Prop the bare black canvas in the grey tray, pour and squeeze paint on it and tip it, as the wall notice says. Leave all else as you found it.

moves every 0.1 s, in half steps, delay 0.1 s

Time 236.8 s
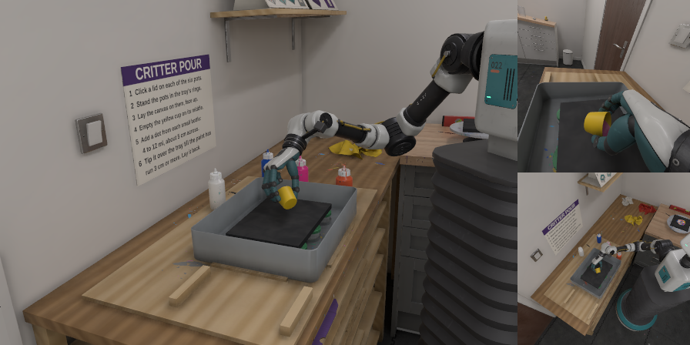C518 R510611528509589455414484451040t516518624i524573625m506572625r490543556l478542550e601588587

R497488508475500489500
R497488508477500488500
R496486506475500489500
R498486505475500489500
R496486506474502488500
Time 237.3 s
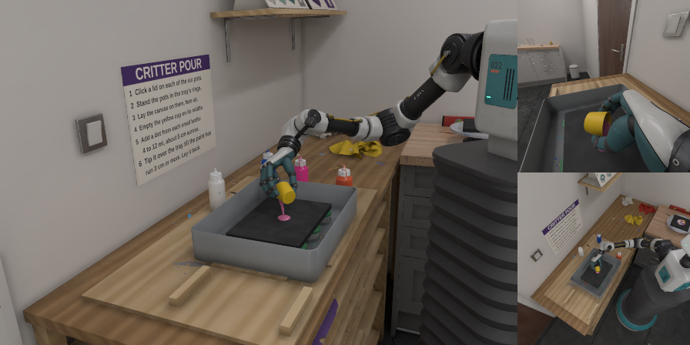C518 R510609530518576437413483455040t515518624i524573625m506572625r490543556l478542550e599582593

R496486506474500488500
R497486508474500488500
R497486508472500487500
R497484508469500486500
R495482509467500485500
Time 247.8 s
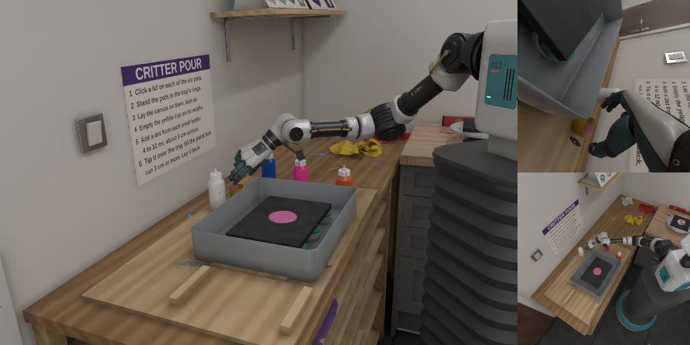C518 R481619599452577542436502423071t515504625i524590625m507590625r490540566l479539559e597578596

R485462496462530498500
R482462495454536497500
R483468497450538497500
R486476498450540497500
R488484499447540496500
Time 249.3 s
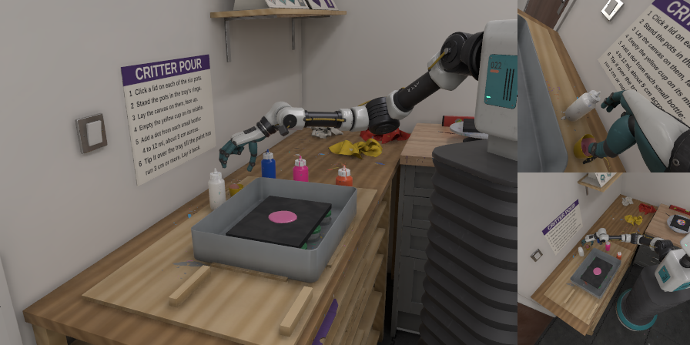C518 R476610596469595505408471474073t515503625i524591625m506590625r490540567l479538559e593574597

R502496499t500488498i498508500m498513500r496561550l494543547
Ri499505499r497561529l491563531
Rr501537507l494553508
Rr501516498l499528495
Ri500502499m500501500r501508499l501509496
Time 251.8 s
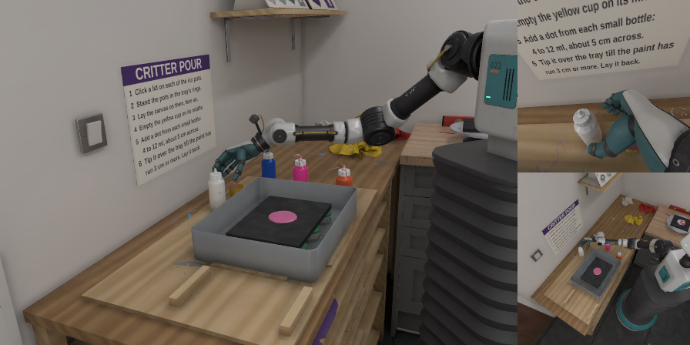C518 R466616593456571446423500563072t515503625i521591626m504590626r488591621l472592608e587580586

R498504492
R489522481
R478538471
R473544464
R475542465
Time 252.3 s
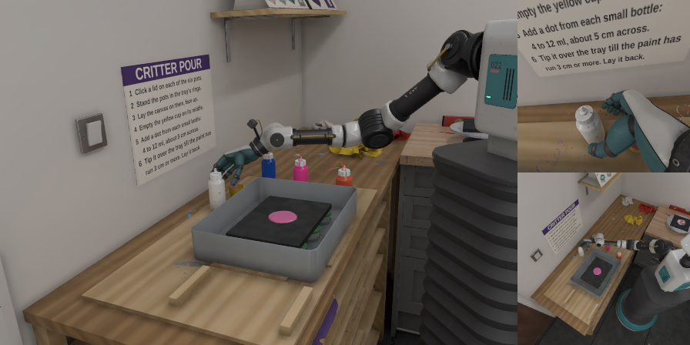C518 R464620590456571445423500563072t515503625i521591626m504590626r488591621l472592608e584581582

R483532473
R490518483t500509500i500491500m500491500r500490500l500491501
Rt500511500i500489500m500488500r500488500l500488501
Rt500511500i500489500m500488500r500488500l500487500
Rt500510500i500488500m500488500r500488500l500489500
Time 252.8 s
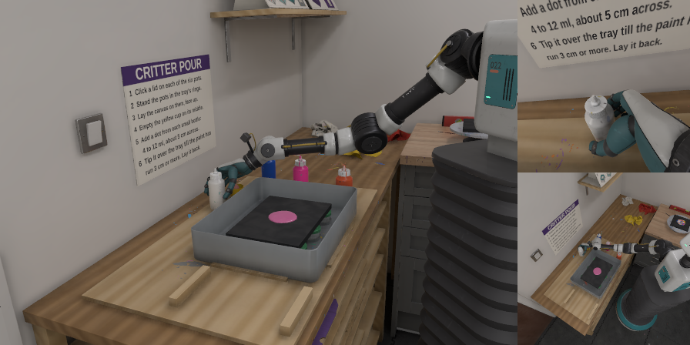C518 R459628584456571445423500563059t515509625i521584626m504583626r488583621l472584609e577581573

R504496498t500510500i500488500m500489500r500489500l500494500
Rt500505500i500494500m500499500r500495500l500494500
Rt500501499i500499499m500498499r500495500l500495500
Rt500508499i500497499m500498499r500498500
Rt500514497i500493498m500495498
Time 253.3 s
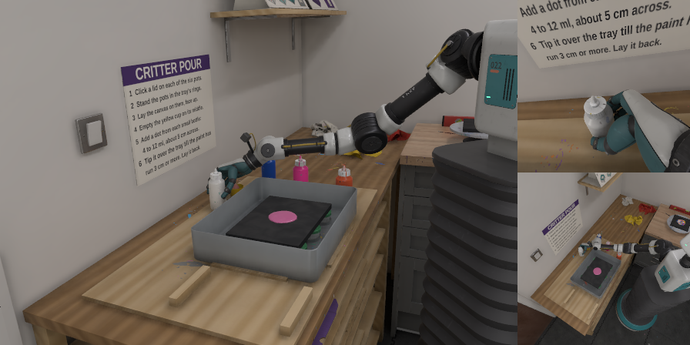C518 R459628584456571446423500563045t516515625i521574626m504575626r488571622l472572609e577581573

Rt500517498i500492499m500495499r500498500
R504486498t500517497i500491498m500493498l500499500
R505466496m500493499
R509440487497500499500r500497499
R522418470494500496500
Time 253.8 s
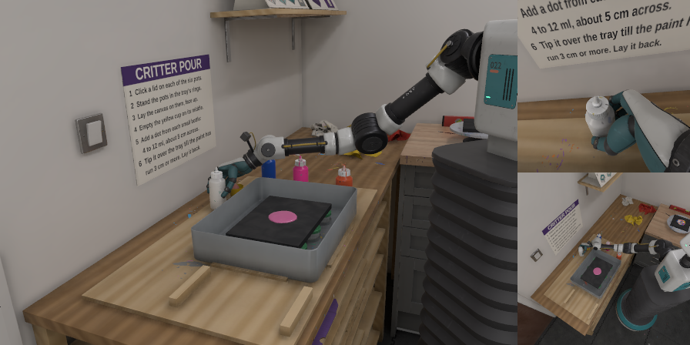C518 R459626584456571446423501564042t515516624i521573625m504574626r488569622l472569609e578582573

R535408451491500491500
R546400433489500485500
R554404420485500481500
R561420408478500475500
R566442399472498467500
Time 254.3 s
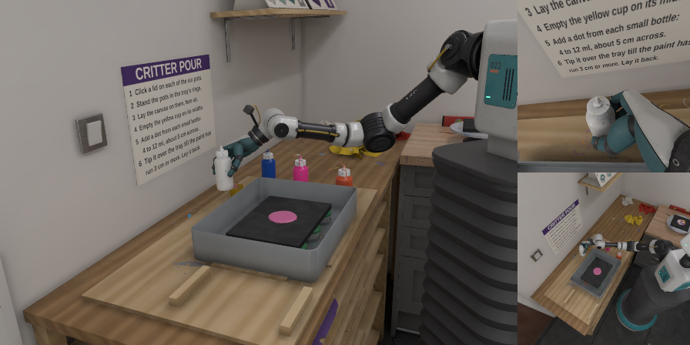C518 R469603569463570439424516564042t515516624i521572625m504574626r487568621l472569609e587583582

R570464393467498462500
R572482388463498458500
R574496387463498458500
R574500387466498460500
R575504386471498465500
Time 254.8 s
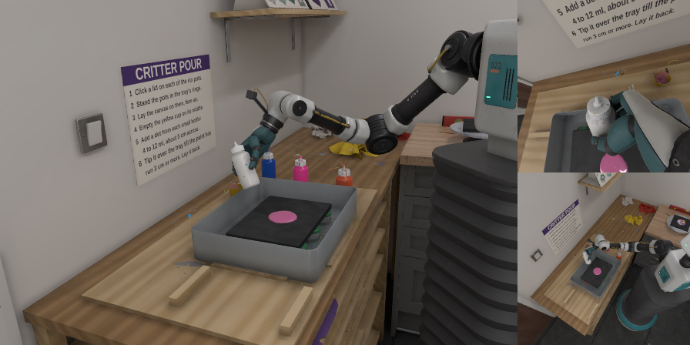C518 R488597542485559420437556553042t515516624i521573625m504574626r487568621l472569609e587586578

R577508385475498470500
R576512384480498476500
R576512384485498481500
R576512384486498484500
R569512396483498482500
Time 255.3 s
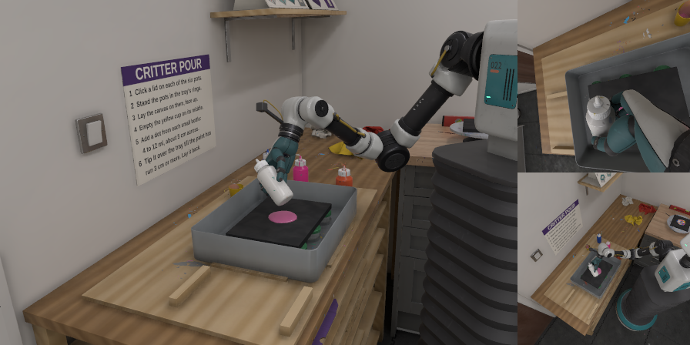C518 R505600516496546412450576542042t515516624i521573625m504574626r487568621l472569609e592595564

R552512421473498470500
R531510453465498457500
R514508483459500448500
R502504499456500448500
R499504503456500448500
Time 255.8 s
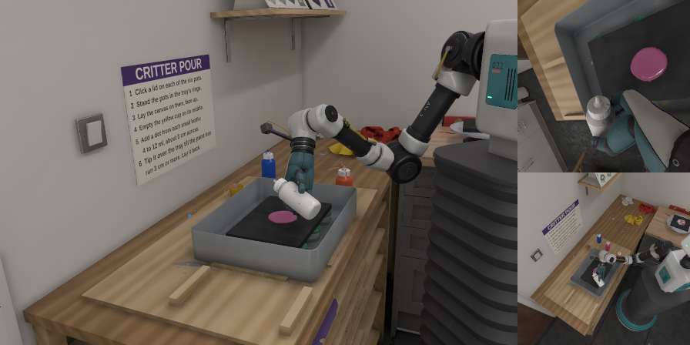C518 R517602499506523403475595521042t515516624i521573625m504574626r487568621l472569609e594599557

R498502501457500449500
R502502499457500449500
R502502499457500449500
R502502499457500449500
R503502501462500456500
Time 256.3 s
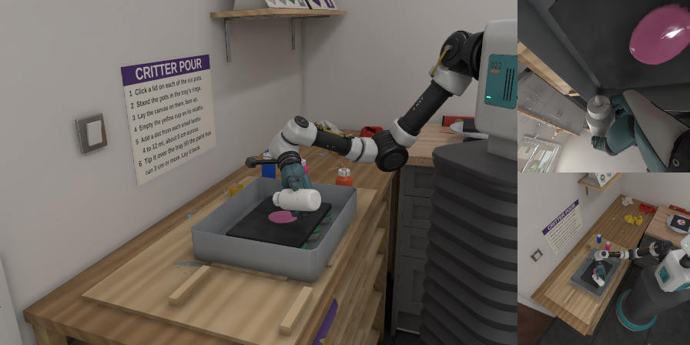C518 R517603499507478403524595480042t516517624i521573625m504574626r487568621l472569609e588593566

R504500500471500465500
R504498498481500478500
hold
hold
hold
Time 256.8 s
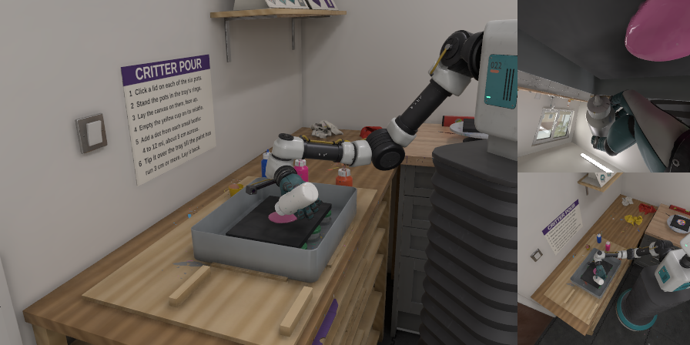C518 R516603499499459409544582463042t516517624i521573625m504574626r487568621l472569609e587592565

hold
R504496498500500500500
Rt501524495i499487498m501490497r501497499
Rt503537489i499480495m501487495r501495499
Rt503541486i499477494m501485495
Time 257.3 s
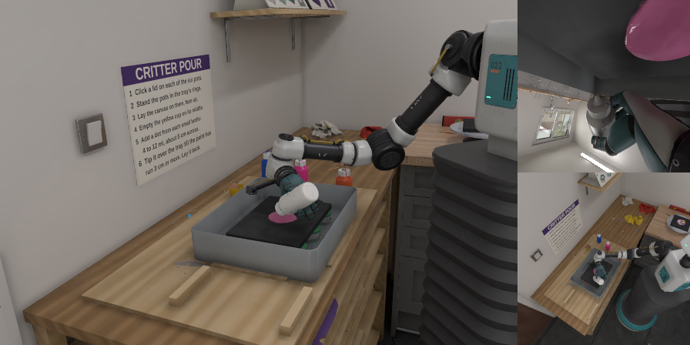C518 R517603499500459409544582463042t516517624i521573625m504574626r487568621l472569609e587592565

Rt503542485i499475493m500484495l501498500
Rr500495498
Rt501540486r500494498
Rm501484495l500499500
hold
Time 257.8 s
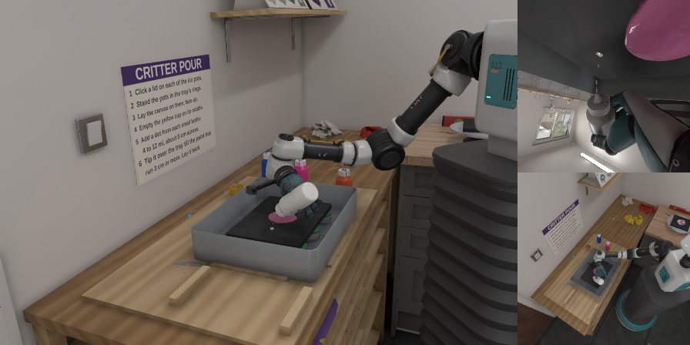C518 R517603499500459409544582463039t518519624i521573626m504574626r487568621l473567609e587592565

hold
Rt500539486i499476493r501495499
hold
Rt499538487i499477493
hold
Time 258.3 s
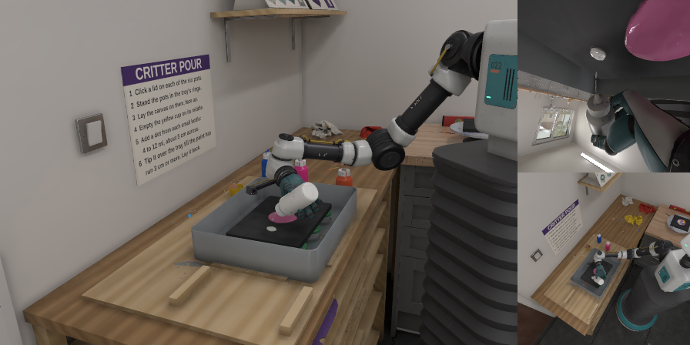C518 R517603499500459409544582463039t517519624i521573626m504574626r488568621l473567609e587592565

hold
hold
Rt499535489i499479494m500486495
R501496497t498529492i499482495m500487496r501496499
Rt498525494i499484497m500488497
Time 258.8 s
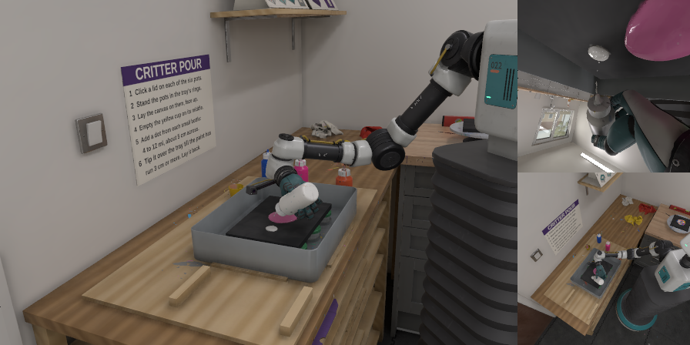C518 R517603499500459409544582463039t516518624i521573626m504574626r488568621l473567609e587592565

Rt498522495i500485497m501489497
Rt498521495i500487497m501490497r500497499
Rt498520496
Rt498519496i499488497
Rt498519497i499489498m500491498r500498499
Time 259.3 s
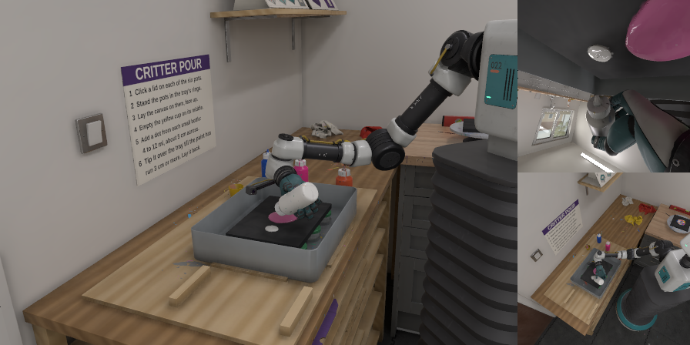C518 R516603499500459409544582463041t515517624i521572626m504574626r488568621l473567609e587592565

Rt498518497i500490498
hold
Rt499518497i500490498r501499500
hold
Rt500518497
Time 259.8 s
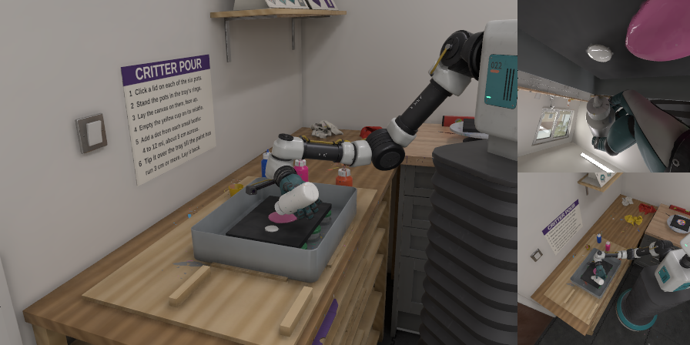C518 R516603499500459409544582463041t514516624i521572626m504574626r488568621l473567609e587592565

hold
hold
hold
Rt502528493i499485496m501489496r500497499
Rt504542486i499478493m501485494r500495499
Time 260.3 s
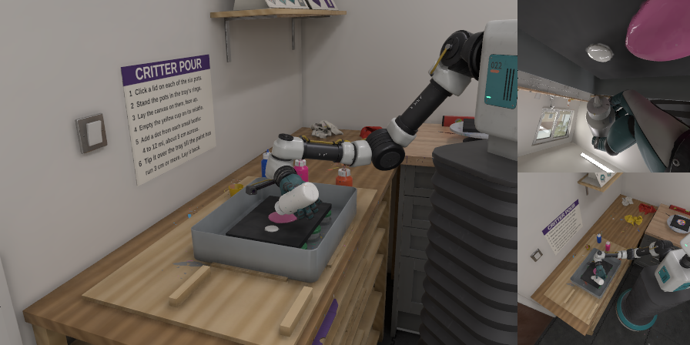C518 R516603499500459409544582463041t514516624i521572626m504574626r488569621l473567609e587592565

Rt504543485i499477493m501484494
Rt504543485i499476493m500483495l500499500
Rr501495499
hold
hold
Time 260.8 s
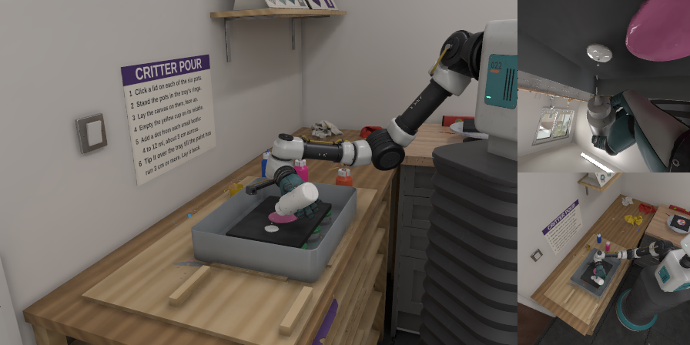C518 R516603499500459409544582463039t516518624i521572626m504573626r488568621l472566609e587592565

Rt502539486i499477493m501484494
Rt501538488m501485495
Rt501536489i499478494r500495499
hold
Rt501535489i500479494
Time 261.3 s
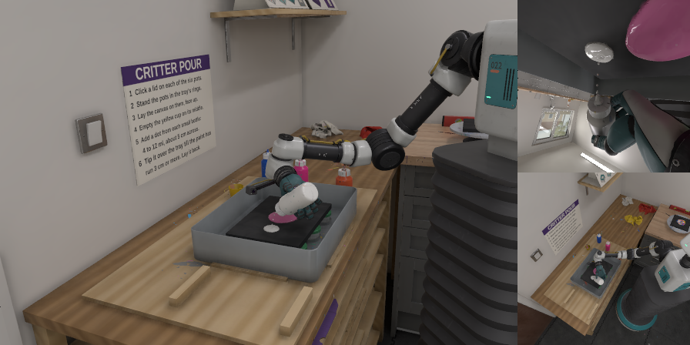C518 R516603499500459409544582463039t516518624i520572626m504573626r488568621l472566609e587592565

Rm501486495
Rt500534490i500480494
hold
hold
hold
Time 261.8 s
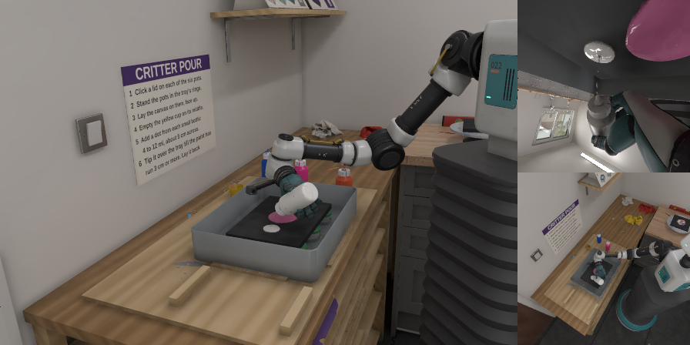C518 R516603499500459409544582463040t516518624i521572626m504573626r488568621l472566609e587592565

Rt500532491i499482495m500487496
Rt499528493i499484496m500488496r501496499
Rt499525495i499485497m500489497
Rt499523495i499487497r501497499
Rt499522495i499488497m501490497
